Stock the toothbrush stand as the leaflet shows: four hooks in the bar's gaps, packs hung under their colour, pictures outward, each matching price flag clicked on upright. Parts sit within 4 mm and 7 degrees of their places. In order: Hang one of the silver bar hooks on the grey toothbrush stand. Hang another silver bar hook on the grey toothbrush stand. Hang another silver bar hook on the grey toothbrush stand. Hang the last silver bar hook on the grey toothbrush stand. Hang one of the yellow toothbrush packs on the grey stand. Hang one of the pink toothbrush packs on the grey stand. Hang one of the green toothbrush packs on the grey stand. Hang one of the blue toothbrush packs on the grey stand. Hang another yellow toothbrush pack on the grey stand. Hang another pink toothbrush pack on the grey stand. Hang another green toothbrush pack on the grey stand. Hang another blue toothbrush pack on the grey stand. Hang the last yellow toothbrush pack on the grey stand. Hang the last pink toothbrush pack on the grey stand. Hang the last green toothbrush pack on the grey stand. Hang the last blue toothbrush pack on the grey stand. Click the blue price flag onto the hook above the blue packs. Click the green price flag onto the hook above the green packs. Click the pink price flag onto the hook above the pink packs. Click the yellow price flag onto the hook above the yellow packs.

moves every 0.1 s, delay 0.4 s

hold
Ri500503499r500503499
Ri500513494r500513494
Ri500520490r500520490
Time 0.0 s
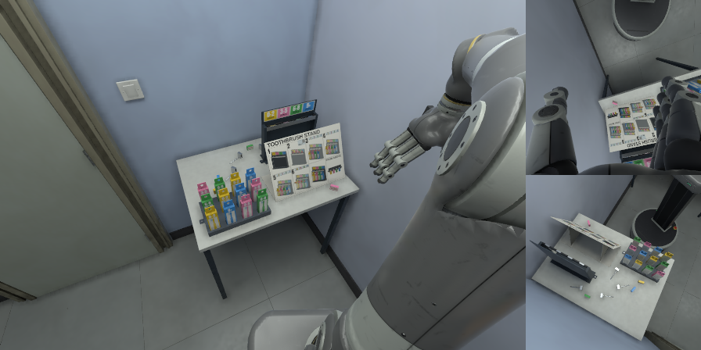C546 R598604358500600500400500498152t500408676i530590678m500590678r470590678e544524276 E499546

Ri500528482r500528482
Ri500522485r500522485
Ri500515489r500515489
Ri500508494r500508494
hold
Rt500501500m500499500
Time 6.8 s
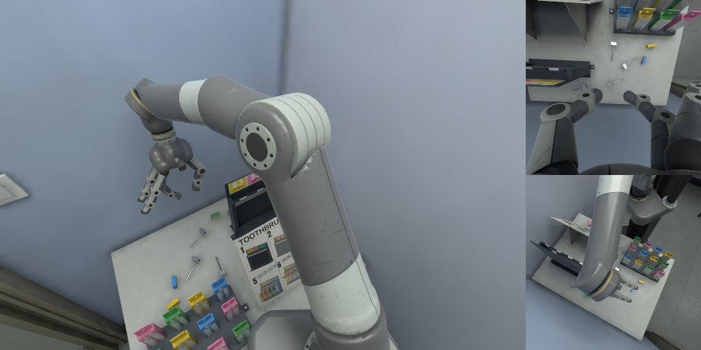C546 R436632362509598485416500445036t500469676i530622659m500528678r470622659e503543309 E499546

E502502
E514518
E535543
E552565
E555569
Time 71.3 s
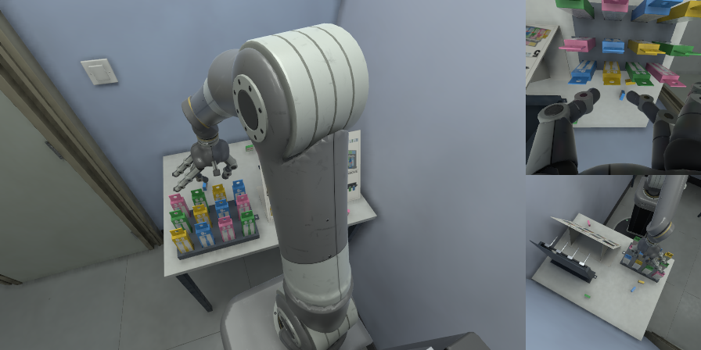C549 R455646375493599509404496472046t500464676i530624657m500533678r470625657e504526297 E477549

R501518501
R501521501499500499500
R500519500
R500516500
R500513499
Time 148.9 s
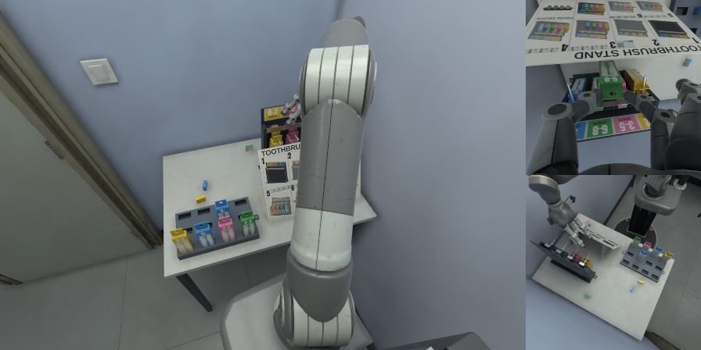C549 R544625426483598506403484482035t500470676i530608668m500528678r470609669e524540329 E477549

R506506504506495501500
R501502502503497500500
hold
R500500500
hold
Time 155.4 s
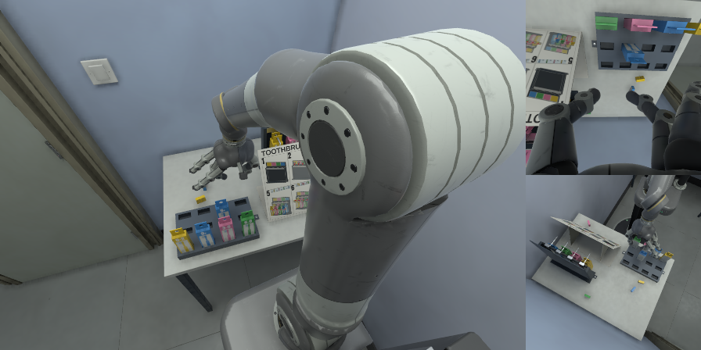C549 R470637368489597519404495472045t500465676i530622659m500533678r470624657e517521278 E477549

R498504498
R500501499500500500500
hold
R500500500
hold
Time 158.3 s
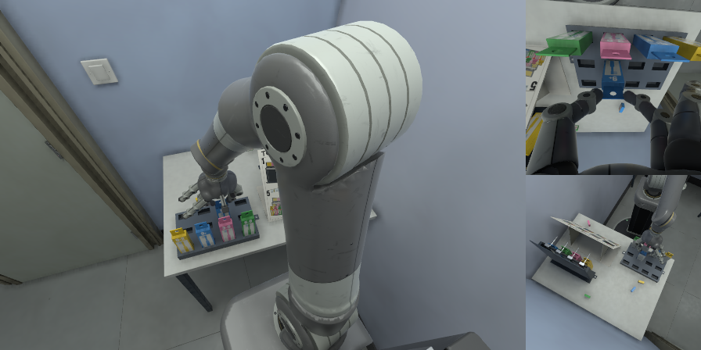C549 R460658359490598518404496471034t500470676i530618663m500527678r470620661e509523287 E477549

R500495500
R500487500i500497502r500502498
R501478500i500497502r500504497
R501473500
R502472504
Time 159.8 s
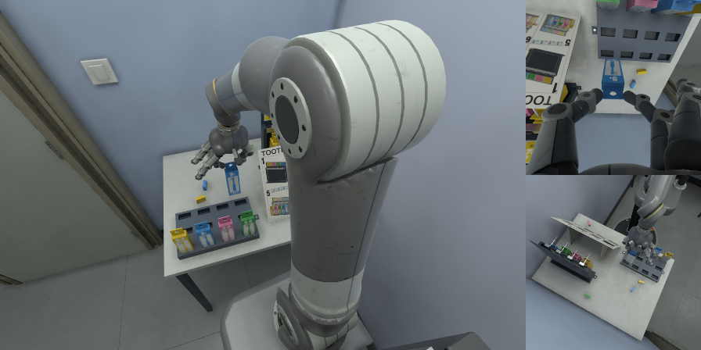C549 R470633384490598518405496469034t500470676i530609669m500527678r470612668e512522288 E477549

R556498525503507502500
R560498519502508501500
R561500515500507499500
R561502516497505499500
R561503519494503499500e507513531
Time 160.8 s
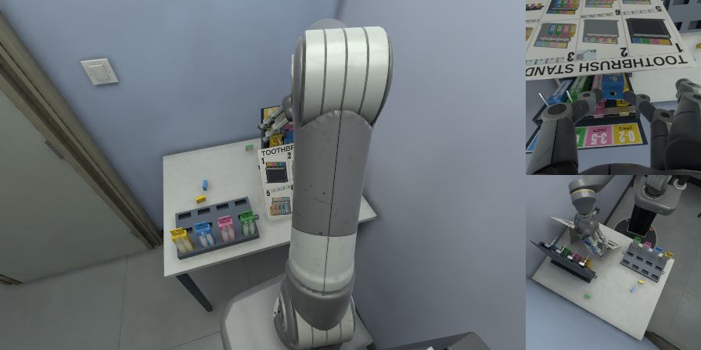C549 R527629417492598516401495484034t500470676i530609669m500527678r470612668e517529311 E477549

R549523522510498501500
R542518518512493501500
R533514513509489500500
R520510510504489500500
R509505506502492500500
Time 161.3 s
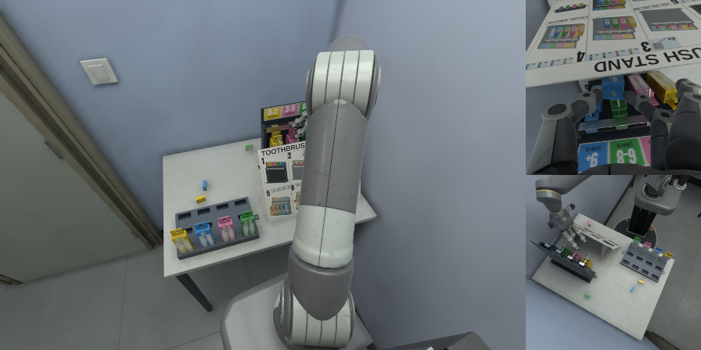C549 R557639430494599511401495489034t500470676i530609669m500527678r470612668e527543332 E477549

R503501502501496499500
R501500500
hold
hold
hold
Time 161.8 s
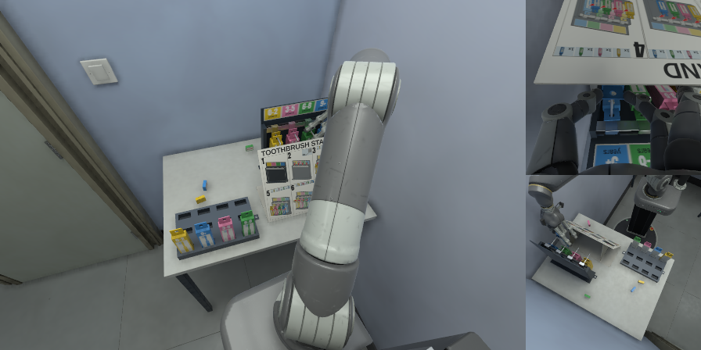C549 R570645436490598519404495472034t500470676i530609669m500527678r470612668e538548336 E477549

hold
R497500507m500496500
R495501513500500499500i500501499r500504497
R494501517i500502498m500497500r500505496
R494500518t500503499i500503497
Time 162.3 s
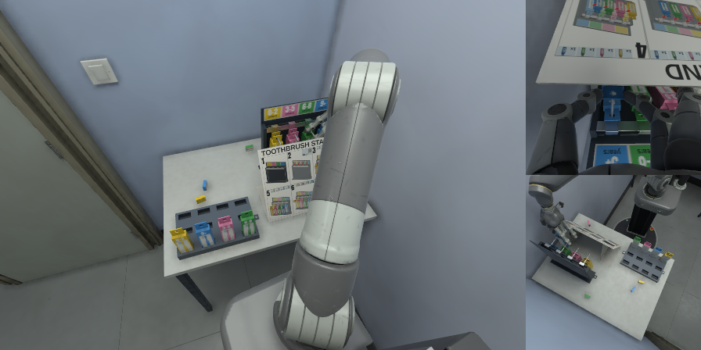C549 R571645436491598519404496472034t500470676i530609669m500527678r470612668e538548337 E477549

R495500517i500504497r500505496
R496500516i500504498r500505496
R497502512i500503498
R498503507i500502499r500505496
R499502503
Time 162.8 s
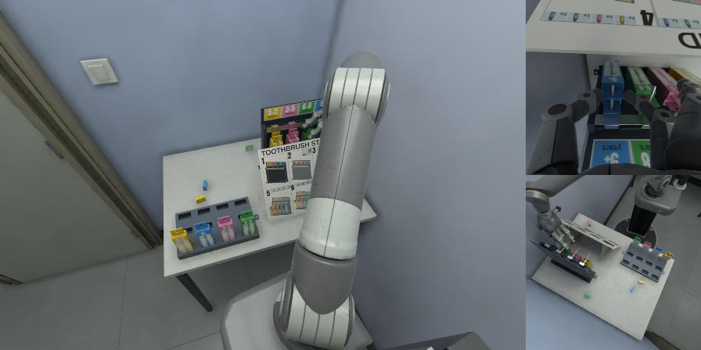C549 R568646444491598519404497472035t500470676i530610667m500528679r470613667e538553341 E477549

Ri500502499
Rt500502500
hold
hold
hold
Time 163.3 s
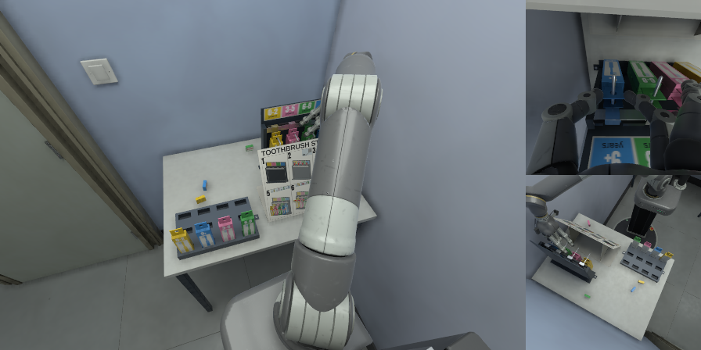C549 R567647448491598519404497472034t500470676i530615665m500528679r470617664e538557345 E477549

Rt500502499m500497499
Rt500501500m500499500r500501499
Rt500499500m500501500r500501500
Rt500498500m500502500
Rt500496500m500504500r500501499
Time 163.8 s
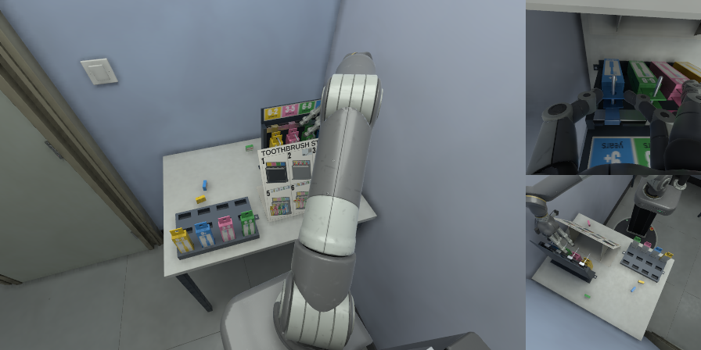C549 R567647448491598519404497472035t500470676i530616664m500528679r470617663e538557345 E477549

Rt500495500m500505500
Ri500502498m500504500r500502498
Rt500498499i500505496m500501499r500504496
Ri500507494r500506495
Ri500506495
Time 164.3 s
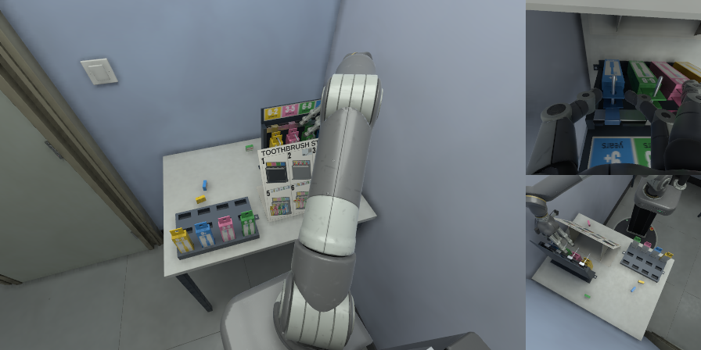C549 R567647448491598519404497472040t500468676i530616664m500531679r470617663e538557345 E477549

Ri500504496r500504497
Ri500503498
hold
R500498500
R500491498
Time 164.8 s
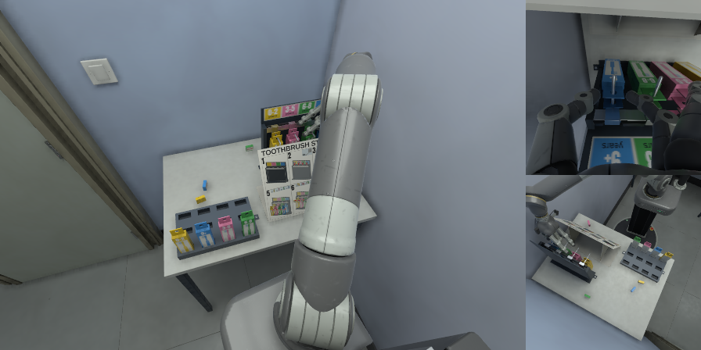C549 R567647448491598519404497472045t500465676i530622659m500533678r470624658e538557345 E477549

R501483495e496493495
R499477492
R494475489
R482477480
R469479471
R458481464
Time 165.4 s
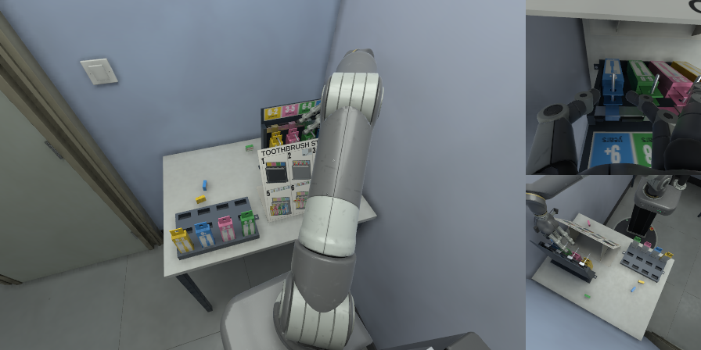C549 R567643447491598519404497472045t500465675i530625657m500533678r470625657e537556344 E477549

R452484461
R450487459499499500500
R449488458
R449489458
R448492459
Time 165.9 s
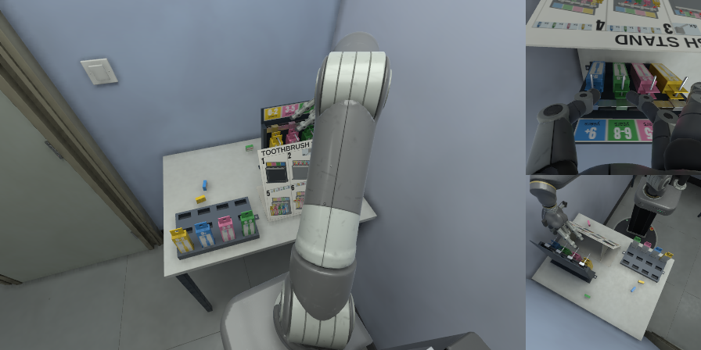C549 R555631435491598520404497472045t500465675i530625657m500533678r470625657e530541330 E477549

R449496459
R449500459
R449504458499500501500
R449506458
R449508458
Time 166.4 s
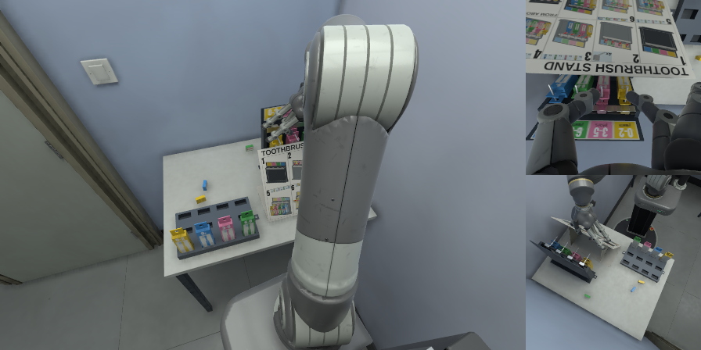C549 R526625412492598520404498472045t500465675i530625657m500533678r470625657e520527305 E477549

R450509459
R450509459
R449508459
R449508459
R450509459
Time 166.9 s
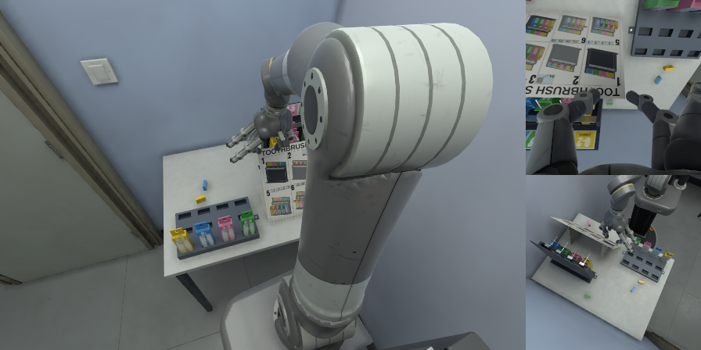C549 R498627388491598520404497472045t500465675i530625657m500533678r470625657e518521285 E477549

R450510458
R450509459
R449509459
R450510459
R451512460
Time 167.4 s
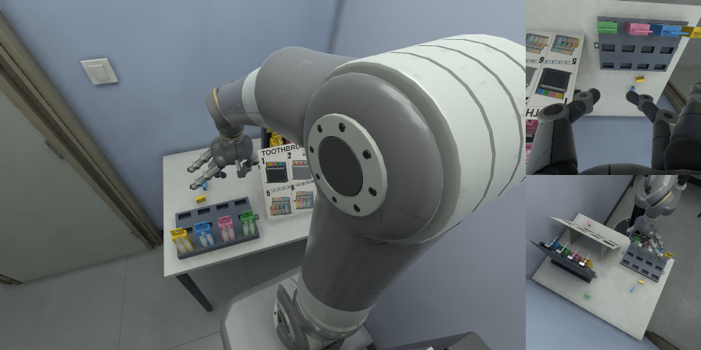C549 R470632365491598520404497472045t500465675i530625657m500533678r470625657e518521274 E477549

R453513462
R460514468499499502500
R471515476
R484513486
R493509495500500501500
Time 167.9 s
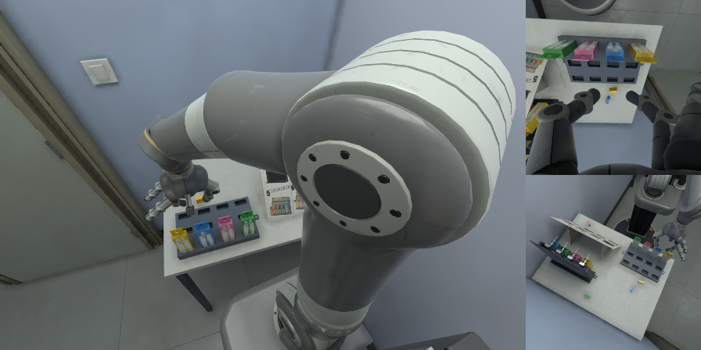C549 R442638343492598520404497472045t500465675i530625657m500533678r470625657e514521275 E477549

R498505498
hold
hold
hold
hold
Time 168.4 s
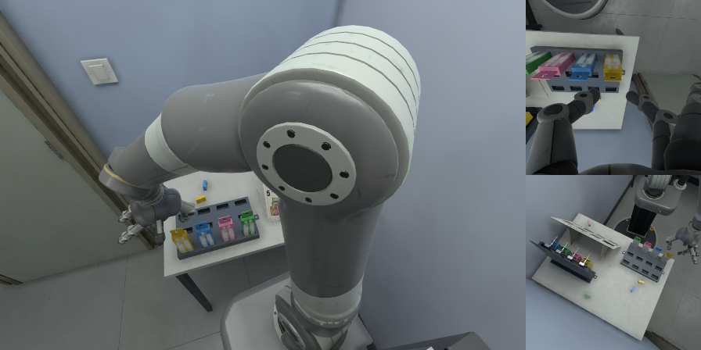C549 R429645331491598519404496472045t500465675i530625657m500533678r470625657e508522281 E477549

R501509500
R501518499499500500500
R501521499
R501519500
R501517500
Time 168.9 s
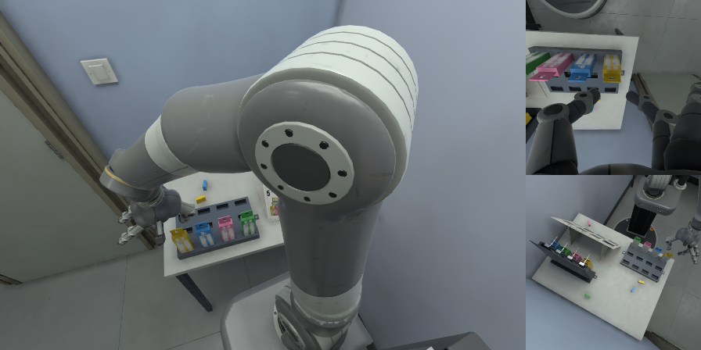C549 R428646331490598519404496472045t500465675i530625657m500533678r470625657e508522281 E477549

R500514500500500500500
R500508500
R500502500
R500500500500500500500
hold
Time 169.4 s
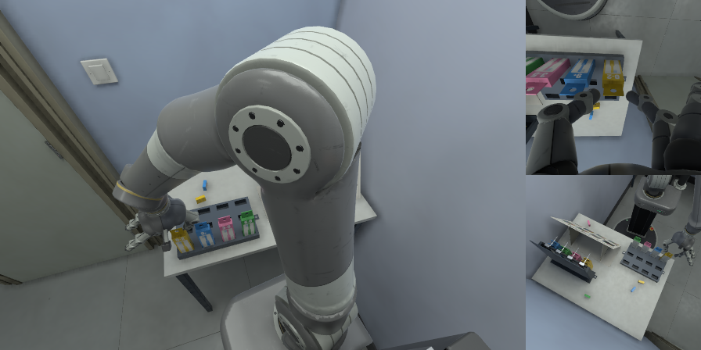C549 R429656331490598518404496472045t500465675i530625657m500533678r470625657e503523286 E477549

hold
hold
Rt500503500m500496500
Rt500504500m500495500
hold
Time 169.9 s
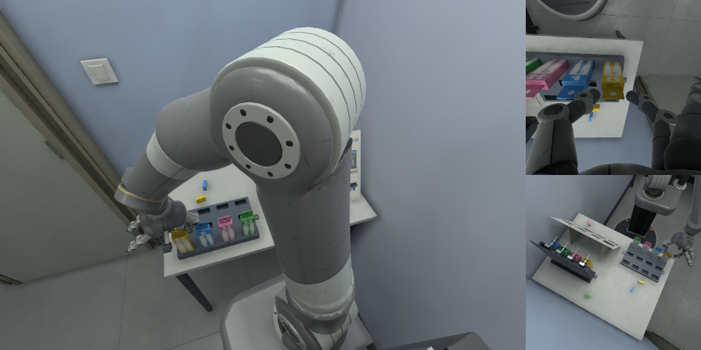C549 R429658331491598518404496472045t500465675i530625657m500533678r470625657e502524288 E477549

Rt500504500m500495500
Rt500504500m500497500
Rt500500501m500498499
Rt500502499i500497503m500495498r500497502
Ri500494505r500495505
Rt500504499i500493506m500495499r500494505
Ri500494505r500492506
Ri500494505r500492506
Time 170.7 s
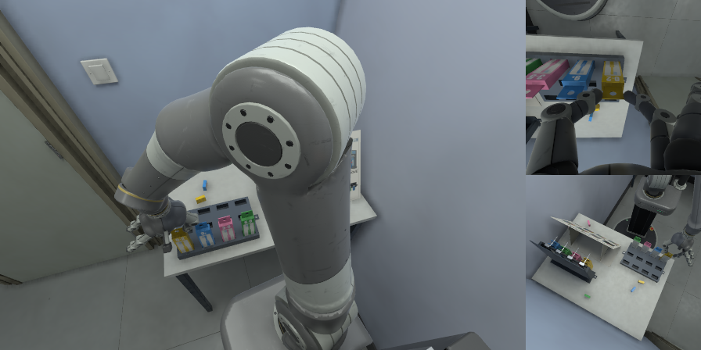C549 R429658331491598518404496472036t500469676i530625657m500528678r470625657e502524287 E477549

Rm500495499r500493505
Ri500498502r500494504
R500498500
R500491500r500496502
R501482500
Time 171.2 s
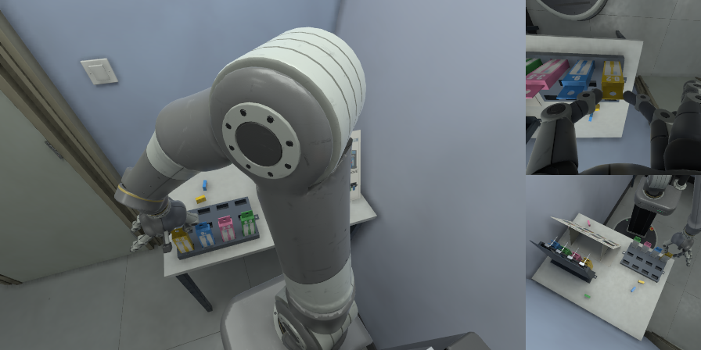C549 R429658331491598518404496472034t500469676i530617664m500527678r470615665e502524287 E477549

R501475500
R500473501
R499474507500500502500
R499477515500500504500
R505482530500500503500
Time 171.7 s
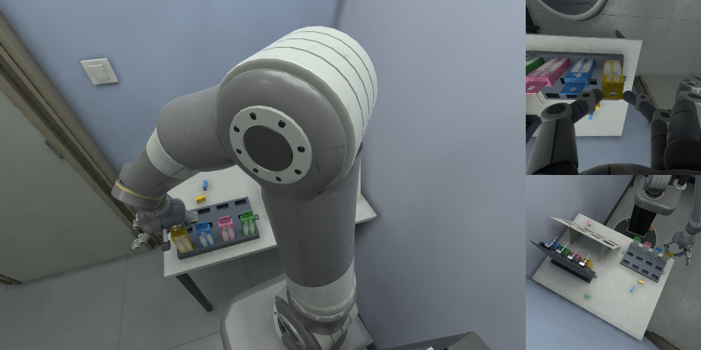C549 R429654331490598518404496472034t500469676i530613667m500527678r470608669e504523285 E477549

R512487543
R522491550500501498500
R531493552500502496500
R536494551
R538495551500501498500
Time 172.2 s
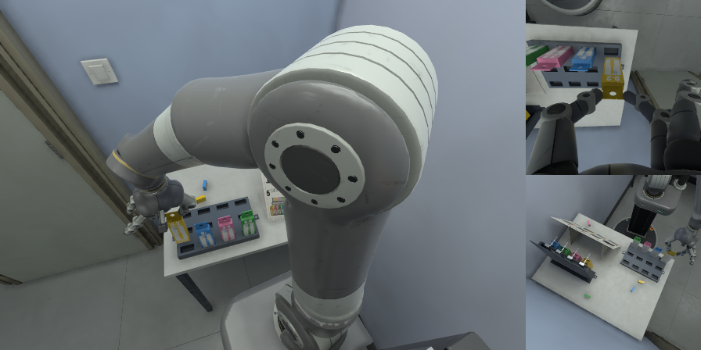C549 R429640338486597518404492472034t500469676i530613667m500527678r470608669e510522280 E477549

R538495550
R539496550501502499500
R539496549
R539496548501502500500
R541497548501503500500
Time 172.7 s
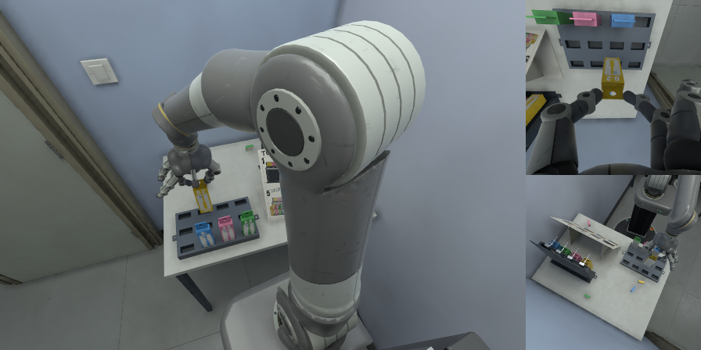C549 R446636366490598518404495473034t500469676i530613667m500527678r470608669e510523288 E477549

R543499547500503499500
R547502542501505499500
R551505536502507500500
R554509528502507501500
R556512525502506500500
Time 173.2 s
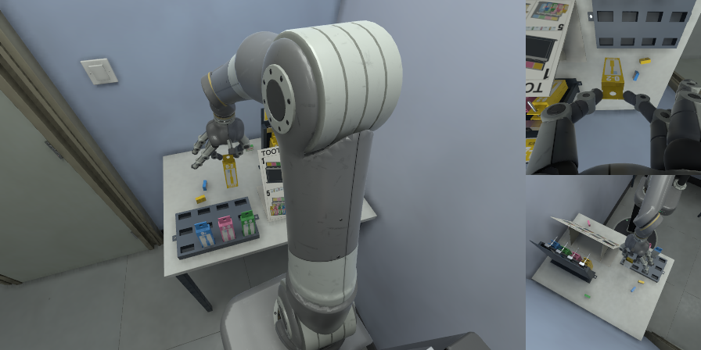C549 R468634394491598519403496477034t500469676i530613667m500527678r470608669e511525299 E477549

R553516521501502499500
R548517518500497499500
R538515515500492500500
R527511512500490500500
R515507507500492500500
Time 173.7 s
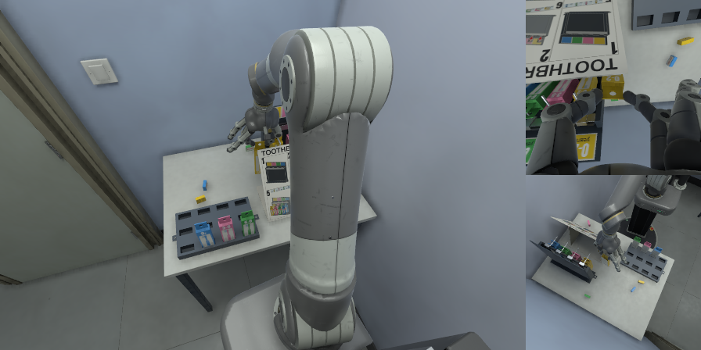C549 R497638413493598521401496487034t500469676i530613667m500527678r470608669e516529310 E477549

R506503503500496500500
hold
R500500501
hold
R500500500500499500500
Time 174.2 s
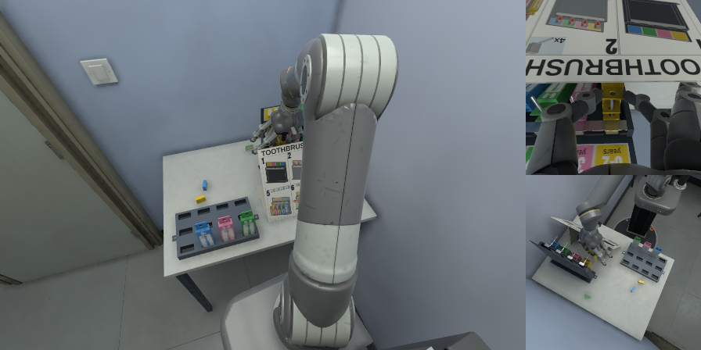C549 R515645420491598519403496475034t500469676i530613667m500527678r470608669e523533319 E477549

hold
hold
hold
R498501505501499500500t500503499i500502498m500496499r500501500
R496501510t500502500i500503497m500497500r500502499
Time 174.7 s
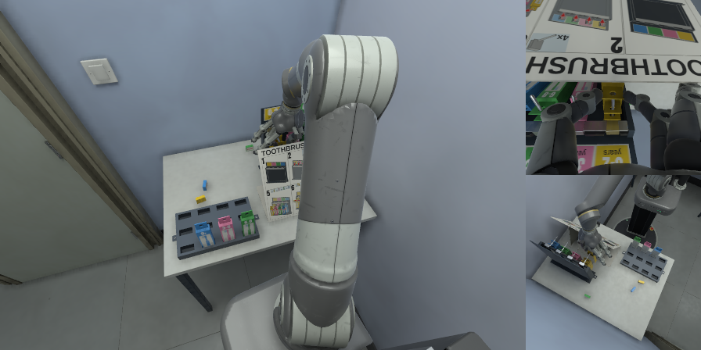C549 R515646421491598519404496473034t500469676i530613667m500527678r470608669e523534319 E477549

R495502513i500504497r500503499
R495501513i500506495r500503498
R497502509i500507495r500503498
R499503505i500505496m500497499r500503498
R500502502t500502499r500503498
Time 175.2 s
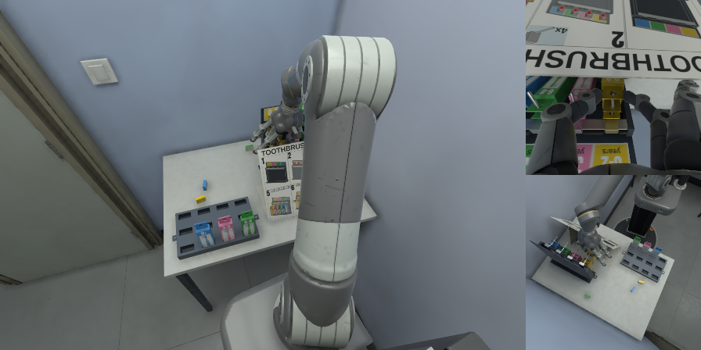C549 R515646423490598519404496472035t500469676i530611668m500527678r470609669e523534321 E477549

R500501500
Ri500504497r500501499
Rr500501499
Rt500501500i500502498m500498500
Ri500499501m500499500
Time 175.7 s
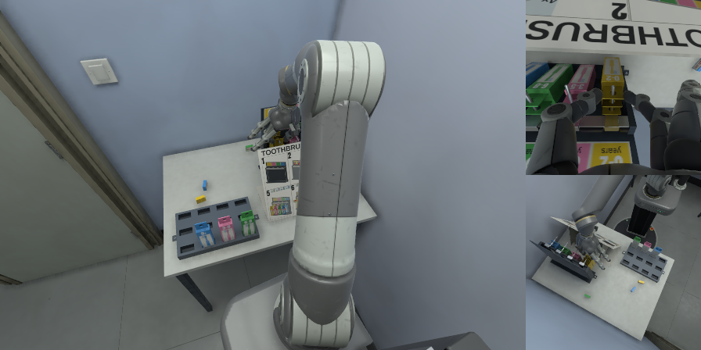C549 R513647427491598519404496472035t500469676i530616665m500527678r470614666e523537325 E477549

Rt500499500i500497502m500501500r500499501
Rt500498500i500498502m500502500r500499501
Rt500496500m500504500
Ri500499501
Rt500498500i500502498m500503500r500503497
Ri500505495r500507495
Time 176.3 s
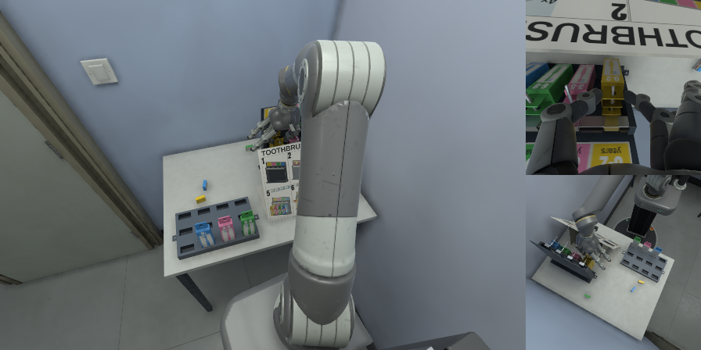C549 R513647427491598519404496472036t500469676i530617664m500528679r470615665e523537325 E477549

Ri500506495r500508493
Ri500509492r500507494
Rr500503497
Ri500505496r500503497
Ri500505496r500503497
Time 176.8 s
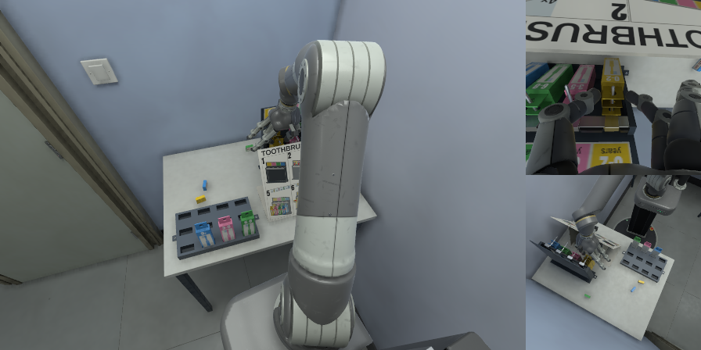C549 R513647427491598519404496472044t500466676i530616665m500532679r470619662e523537325 E477549

R500499500t500499500r500503497
R501492498i500502498r500503497
R501484495r500503497
R500478492i500502498
R498475490499499500500r500505496
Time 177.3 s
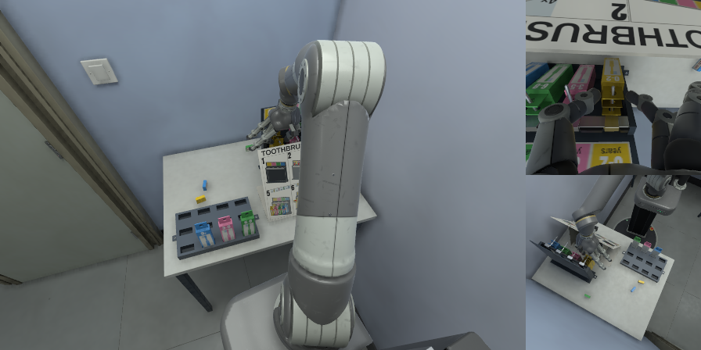C549 R513647427491598519404496472044t500466676i530623658m500532679r470618663e523537325 E477549

R491473480498499500500
R483471470497499499500
R475472460497499498500r500505496
R470476454496499498500r500504496
R468485450495499498500
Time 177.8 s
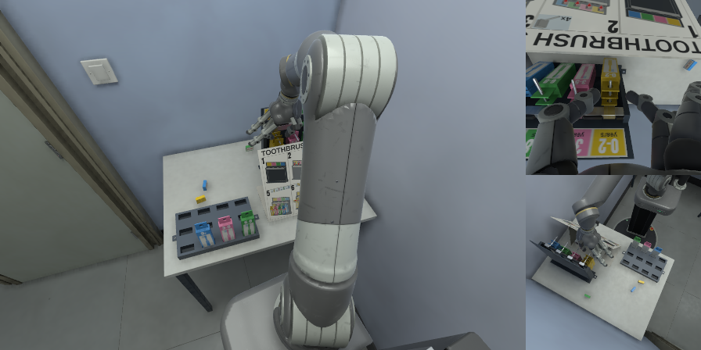C549 R513637423490598519404496471044t500465676i530622659m500532679r470617664e523533319 E477549

R467495448495500499500r500504496
R467504447495500500500r500503497
R468510447496500500500
R469514447496500500500
R469515447495500499500r500503497
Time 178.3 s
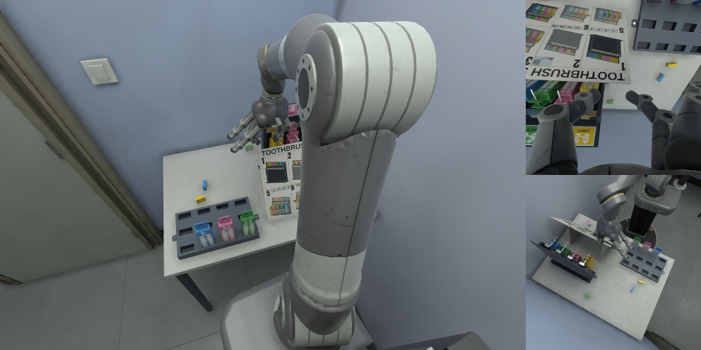C549 R498625399493599513405497470044t500465676i530622659m500532679r470621661e519525300 E477549

R469516448495500499500
R470517449496500499500r500503497
R471518450496500500500r500503497
R473519454495500500500r500503497
R478519464496500500500r500506494
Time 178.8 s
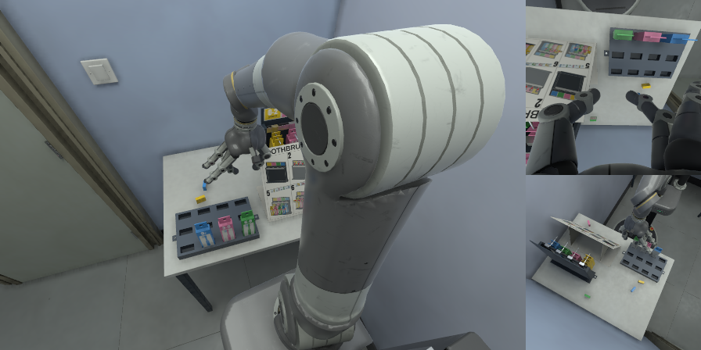C549 R481631369494600507404496471044t500465676i530622659m500532679r470619662e517521282 E477549

R484519474497500500500
R491514485498500500500
R496508494
R499504499
hold
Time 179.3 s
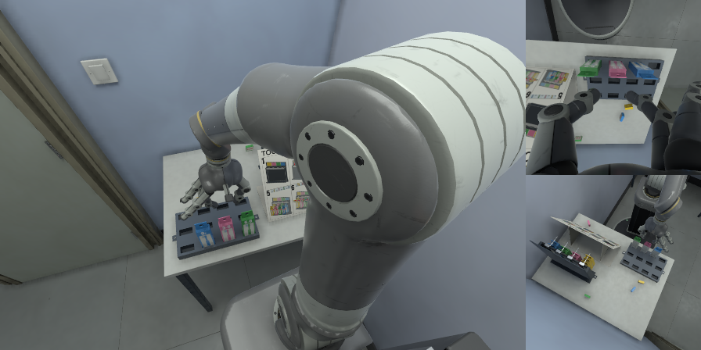C549 R467642345496600500404496471044t500465676i530622659m500532679r470618663e517521275 E477549

hold
hold
hold
R501509500499500500500
R501518499499501499500
R500521500499501499500
